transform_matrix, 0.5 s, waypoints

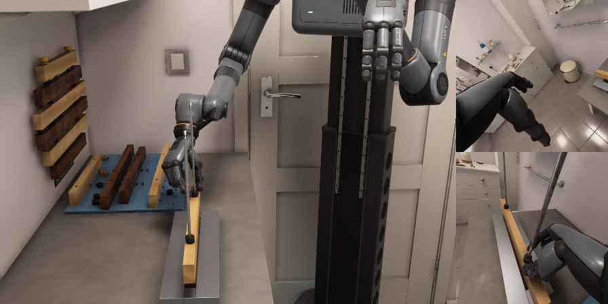R 509 -213 127, 1 41 -91, 99 -16 -6, 16, tips 16 24 124, 26 69 125, 6 43 74, -13 40 65. L 509 216 464, 0 0 -100, -94 -33 0, 96, tips 17 13 122, 29 -106 123, 6 -107 125, -18 -107 121. Camera 1424 490 627, -79 -51 -33, -54 84 -2
right matrix: 0.171 0.985 0.011 0.509 0.900 -0.161 0.405 -0.213 0.401 -0.059 -0.914 0.127; gripper: 0.016; thumb: 0.016 0.024 0.124; index: 0.026 0.069 0.125; middle: 0.006 0.043 0.074; ring: -0.013 0.040 0.065
left matrix: 0.330 -0.944 -0.001 0.509 -0.944 -0.330 0.003 0.216 -0.003 0.000 -1.000 0.464; gripper: 0.096; thumb: 0.017 0.013 0.122; index: 0.029 -0.106 0.123; middle: 0.006 -0.107 0.125; ring: -0.018 -0.107 0.121

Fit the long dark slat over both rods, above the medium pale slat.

right matrix: 0.172 0.985 0.011 0.509 0.900 -0.161 0.405 -0.225 0.401 -0.060 -0.914 0.156; gripper: 0.017; thumb: 0.017 0.024 0.124; index: 0.025 0.068 0.125; middle: 0.006 0.043 0.075; ring: -0.013 0.041 0.066
left matrix: 0.331 -0.944 -0.001 0.509 -0.944 -0.331 0.003 0.216 -0.003 0.000 -1.000 0.464
